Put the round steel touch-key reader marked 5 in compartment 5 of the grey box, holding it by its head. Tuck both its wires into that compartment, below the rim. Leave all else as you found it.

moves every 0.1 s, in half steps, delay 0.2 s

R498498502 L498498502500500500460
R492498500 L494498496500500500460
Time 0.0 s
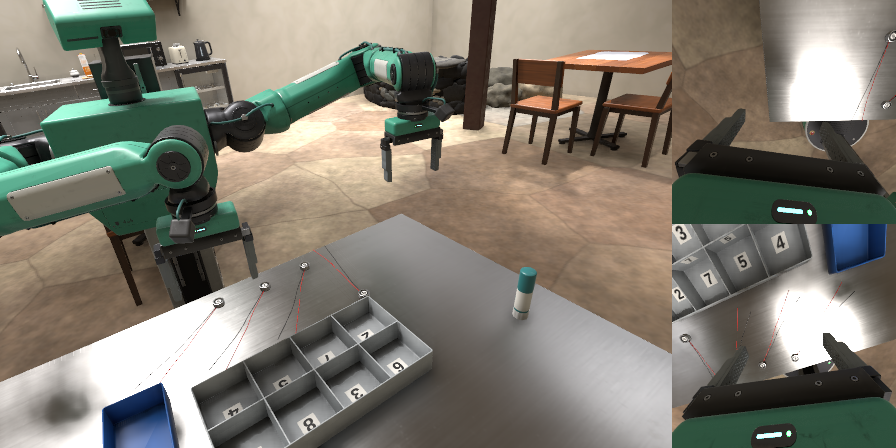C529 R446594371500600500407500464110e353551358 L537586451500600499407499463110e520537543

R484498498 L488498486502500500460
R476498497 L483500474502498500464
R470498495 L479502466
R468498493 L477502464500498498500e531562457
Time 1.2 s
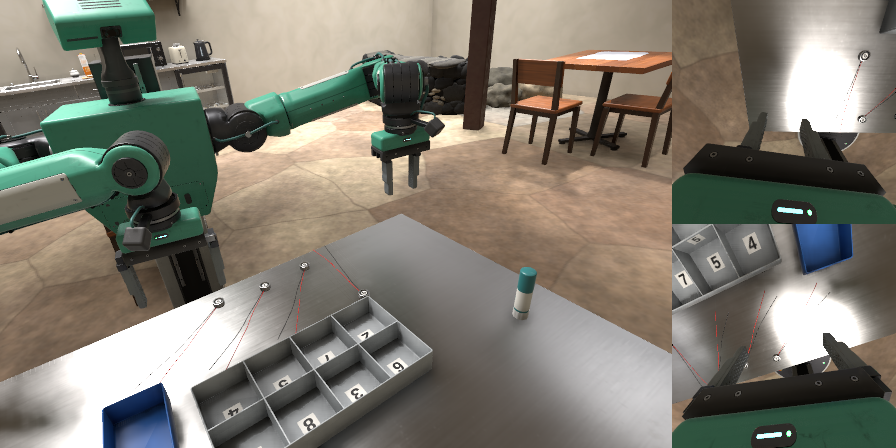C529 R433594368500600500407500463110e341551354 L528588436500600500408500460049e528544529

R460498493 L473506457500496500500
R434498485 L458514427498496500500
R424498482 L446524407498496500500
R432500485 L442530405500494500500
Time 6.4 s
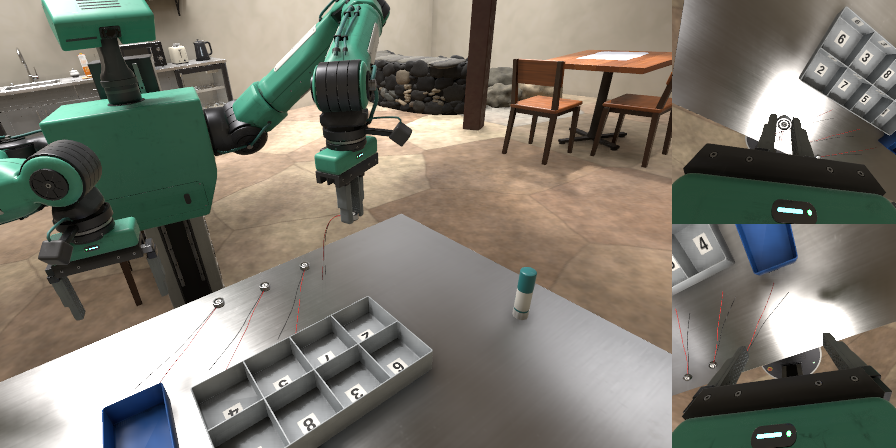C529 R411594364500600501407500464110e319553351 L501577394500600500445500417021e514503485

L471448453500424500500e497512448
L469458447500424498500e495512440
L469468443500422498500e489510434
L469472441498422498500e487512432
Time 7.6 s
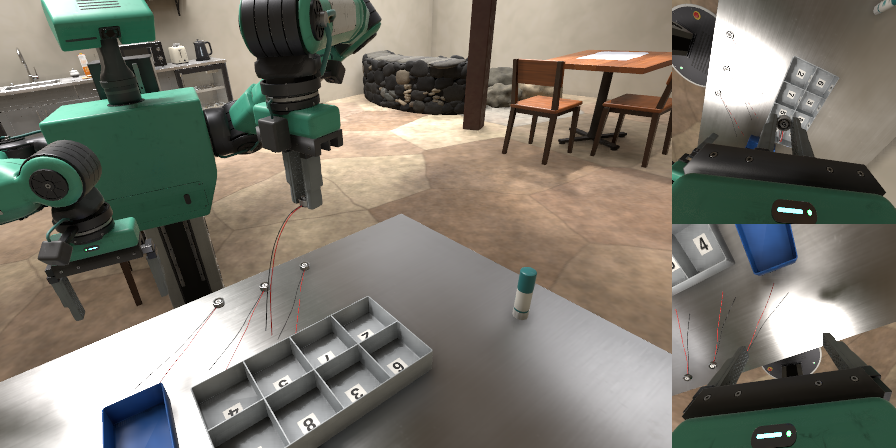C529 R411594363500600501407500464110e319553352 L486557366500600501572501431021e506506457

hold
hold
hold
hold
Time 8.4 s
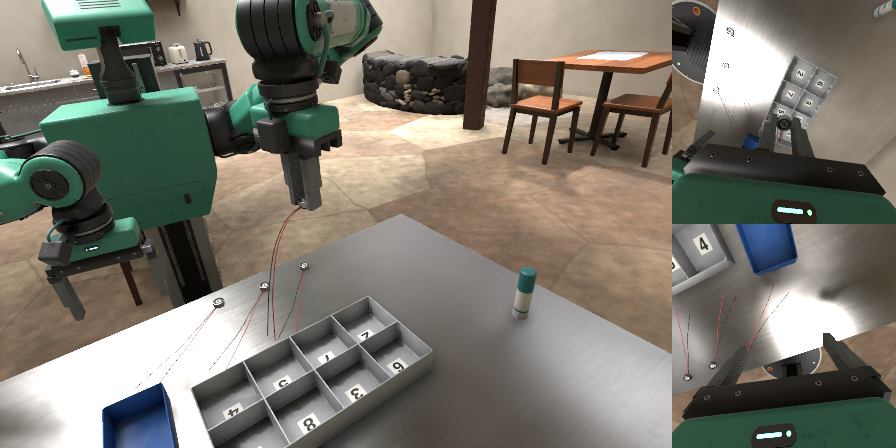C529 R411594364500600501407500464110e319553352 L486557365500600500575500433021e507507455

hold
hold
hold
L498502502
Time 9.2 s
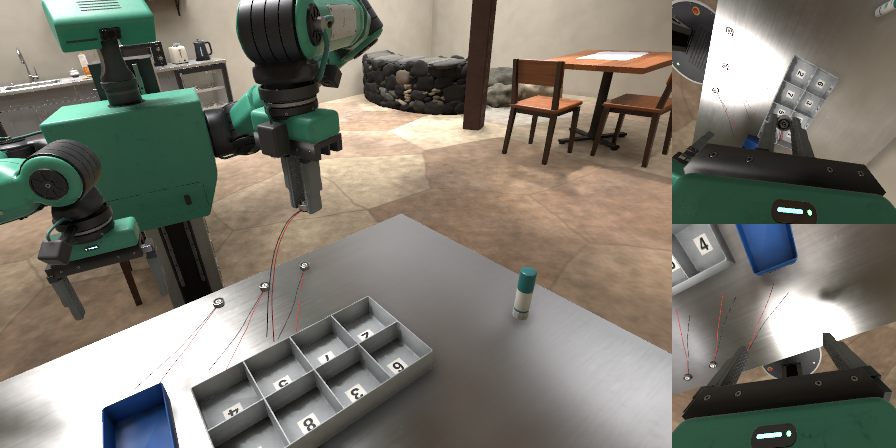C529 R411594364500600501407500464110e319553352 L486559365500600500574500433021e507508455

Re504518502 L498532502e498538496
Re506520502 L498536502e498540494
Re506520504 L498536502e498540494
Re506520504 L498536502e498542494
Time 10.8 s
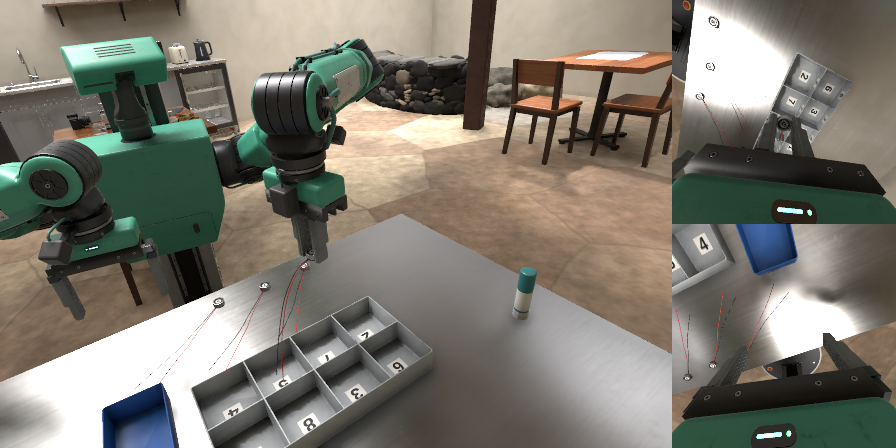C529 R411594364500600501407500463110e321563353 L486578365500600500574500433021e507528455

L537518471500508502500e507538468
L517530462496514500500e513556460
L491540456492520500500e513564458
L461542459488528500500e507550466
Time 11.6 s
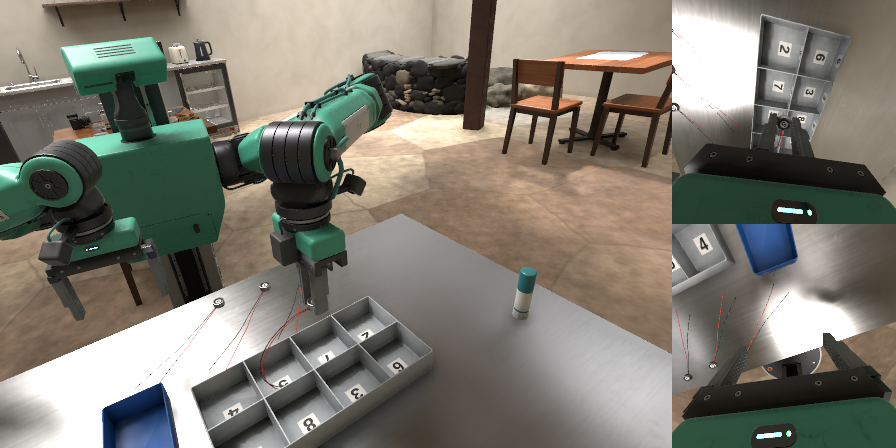C529 R411594364500600501407500463110e321563353 L485591351497600491552494415021e510543446

L470522501494578494500
L472520503494578492500e498506494
L476518504494578492500
L476516504496578492500
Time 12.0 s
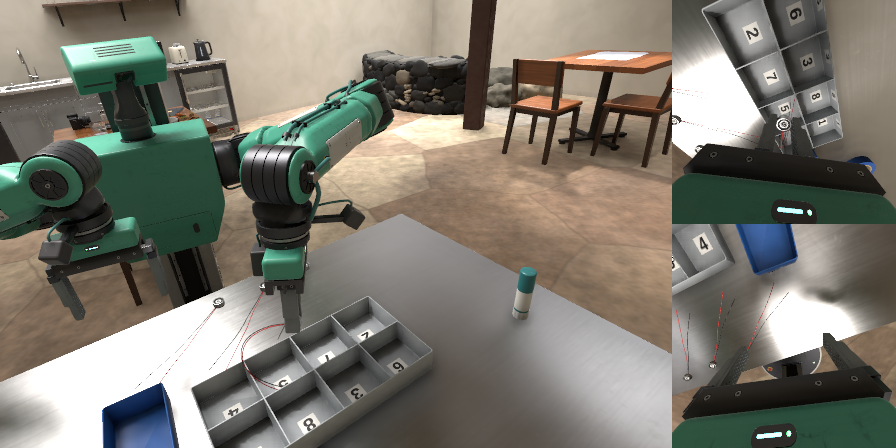C529 R411594364500600501407500463110e321562353 L477597350495599487496487401021e511545445

L478516504496578492500e498506492
L480516504494578492500
L482512504494578490500e498504494
L482514504494578490500e498508492
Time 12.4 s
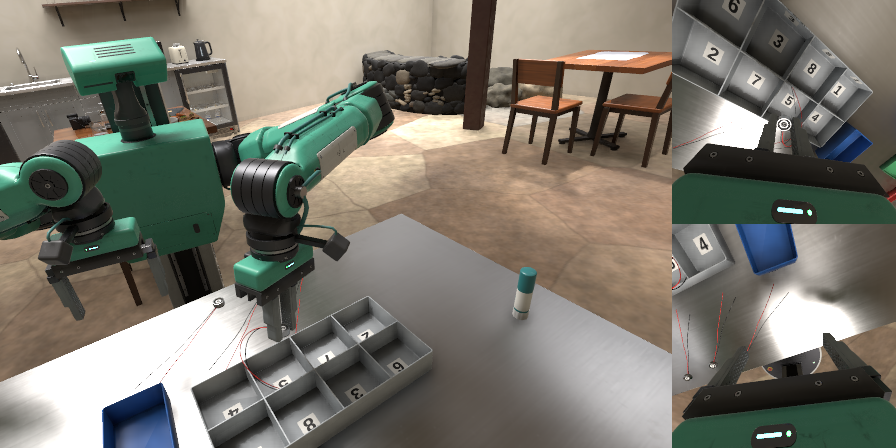C529 R411594364500600501407500464110e321563353 L472601350493599486440485421021e511546444

L482512502494578490500e498504494
L486516502494578490500e498506494
L490516502492578488500e500508494
L494520496490578488500e500508494
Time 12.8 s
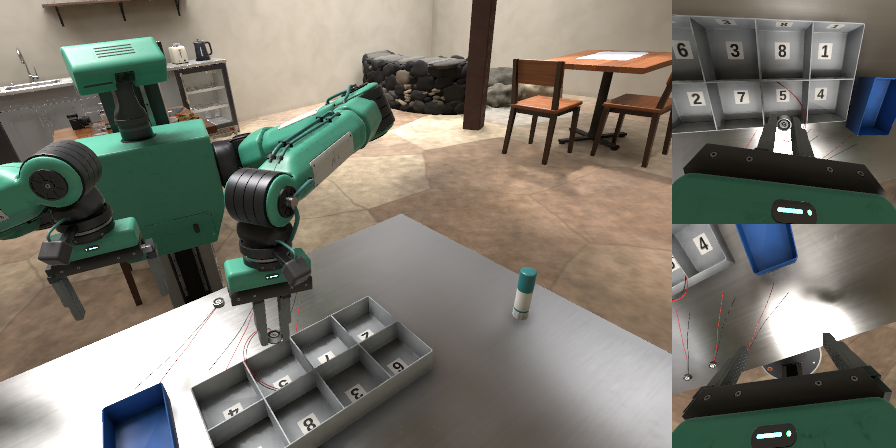C529 R411594364500600501407500464110e321563353 L469604351492599485406488469021e511547444

L498522488488576490500e498504494
L502524482486576490500e500510494
L504522480482576488500e500508494
L502522484484576486500e502512496
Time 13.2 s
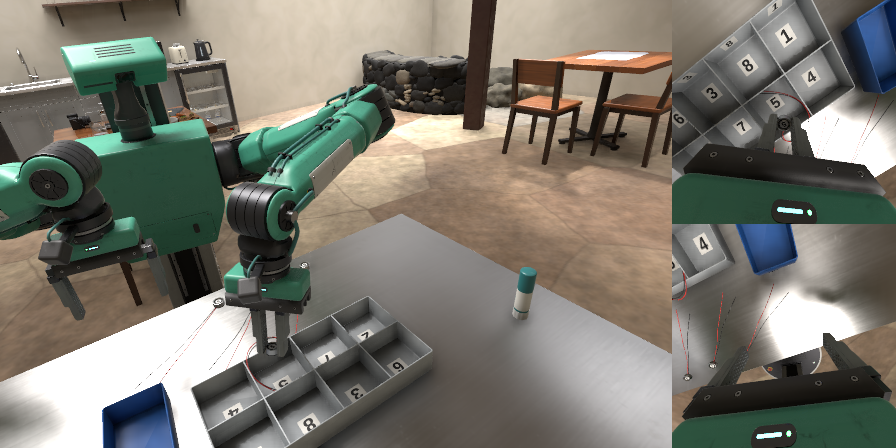C529 R411594364500600501407500463110e321563353 L468609349491598482402495521021e511548444

L500516492486576484500e500506496
L498516496488576482500e498504494
L498512498488576482500
L496514498488578482500e498506492
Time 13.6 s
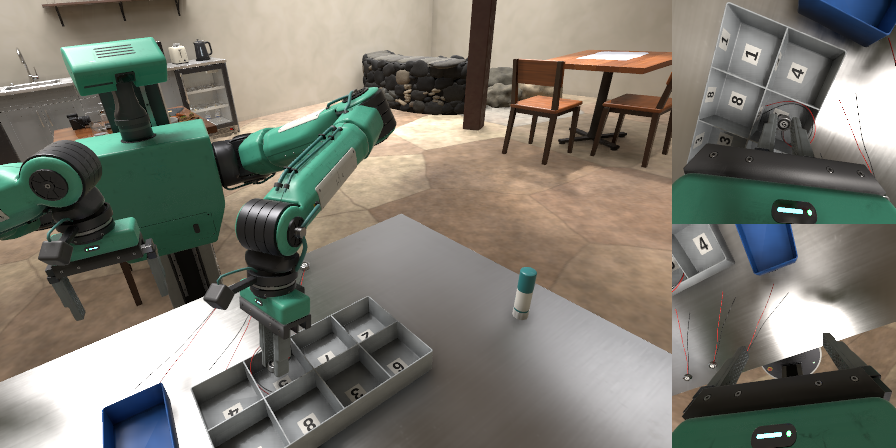C529 R411594364500600501407500464110e321563353 L469614346489596476435511575021e511549444

L498512498488576480500e496500494
L496510498488576480500
L498508500490576480500
L500508500490576480500
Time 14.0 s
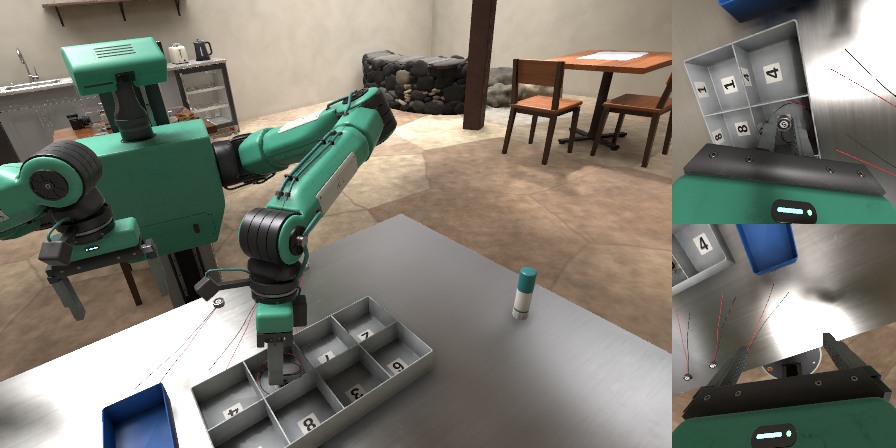C529 R411594364500600501407500464110e321563353 L468618345489596474490525596021e512549444

L498508500490574480500e500506496
L496504500490572480500e498498498
L496500500490564482500
L498502502494546486500
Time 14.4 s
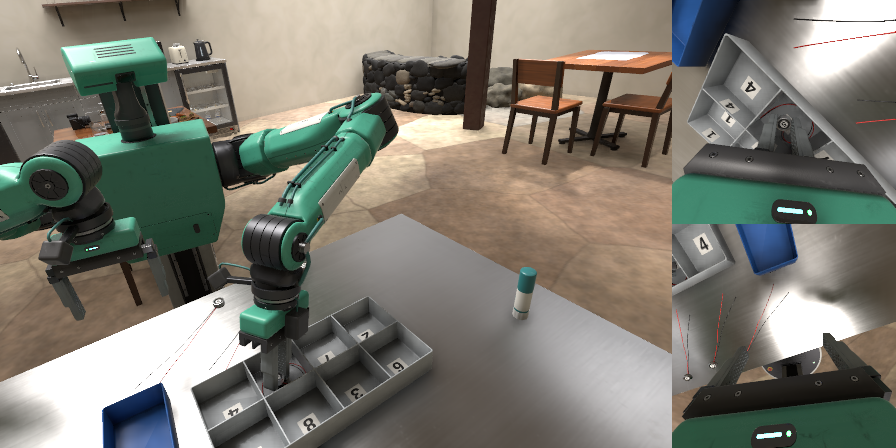C529 R411594364500600501407500464110e321563353 L468620344488595472547530583021e513552443

L500500502496528492500e498500496
L498498502498514496500
hold
hold
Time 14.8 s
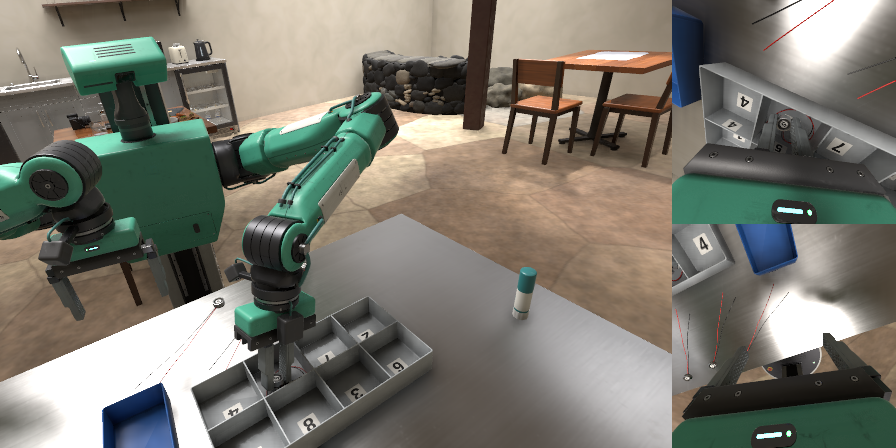C529 R411594364500600501407500463110e321563353 L468620344488595472572528563021e513552444

L500498500500500500500
hold
L498498502
L498498502500500500510
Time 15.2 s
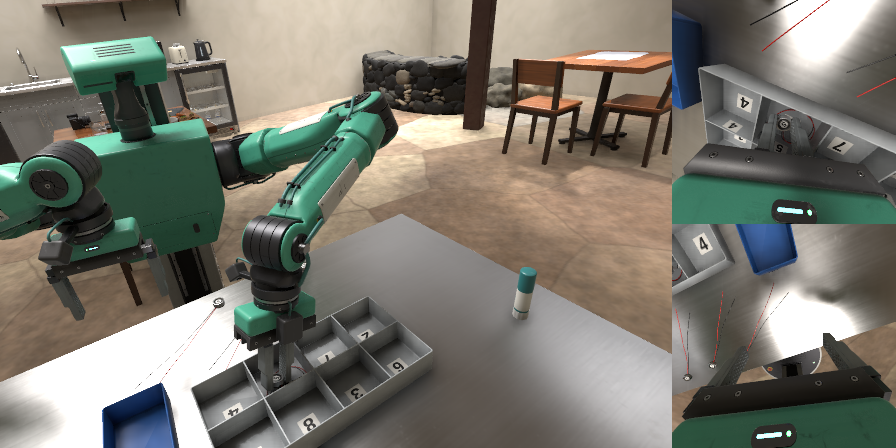C529 R411594364500600501407500463110e321563353 L468620344488595472573528562021e513551443

L498498502500500500506
hold
hold
hold
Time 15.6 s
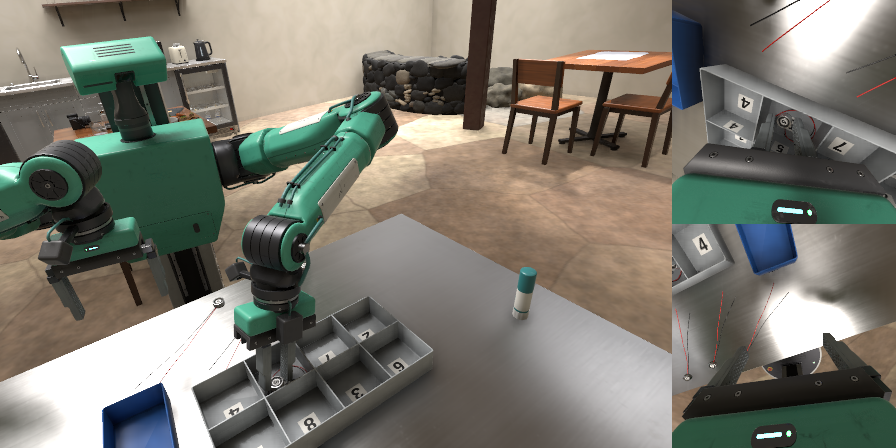C529 R411594364500600501407500464110e321563353 L468620344488595472573528562027e513551443

hold
L498496502
L500490504502500500500
L502480506504500498500
L502462512508500496500
L504442516510500494500
L508424522512500494500e490480500
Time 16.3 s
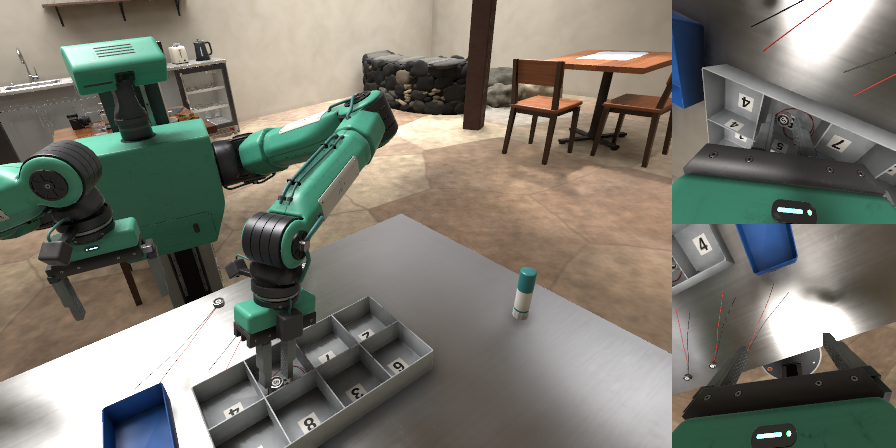C529 R411594364500600501407500464110e321563353 L468618345488596474573526563027e512550444

L511412526514500494500e494488500
L511410528512500496500e494484502
L509414526510500496500e492480504
L506432520508500496500e492484502
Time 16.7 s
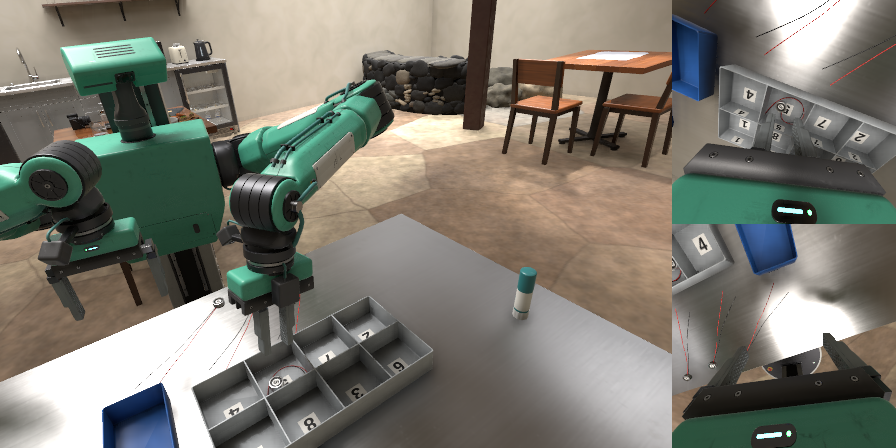C529 R411594364500600501407500464110e321563353 L470603349492598482574518565027e511545445

L502456514
L502478508
hold
hold
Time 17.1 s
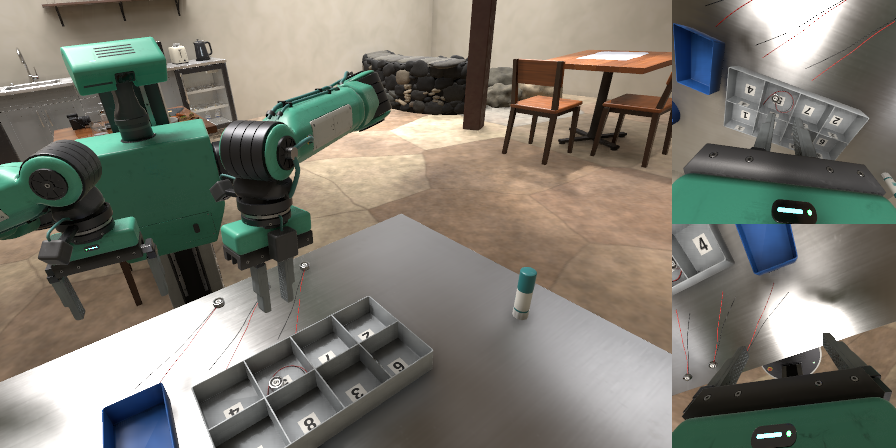C529 R411594364500600501407500464110e321563353 L472589353494599487575512565027e510541447

hold
hold
hold
hold
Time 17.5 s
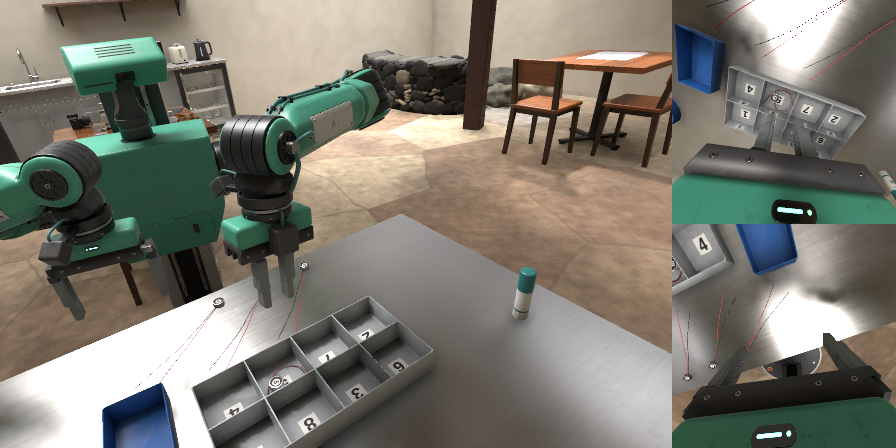C529 R411594364500600501407500464110e321563353 L472588354495599488575512565027e510541447

hold
hold
hold
hold
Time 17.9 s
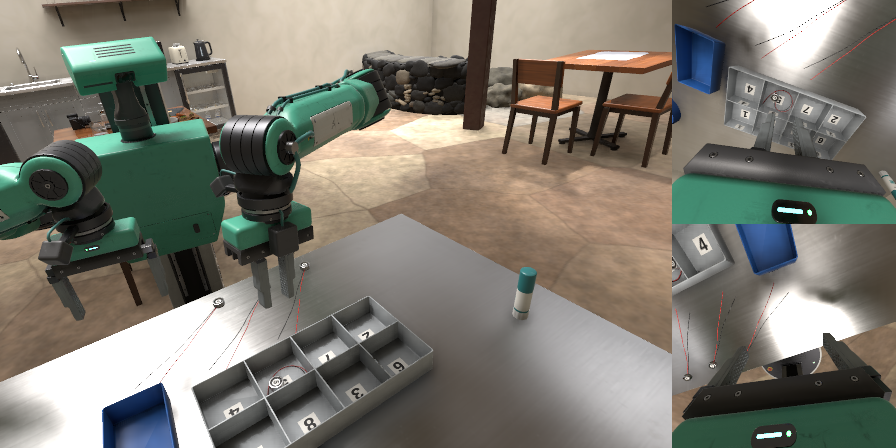C529 R411594364500600501407500464110e321563353 L472588354495599488575512565027e510541447

done
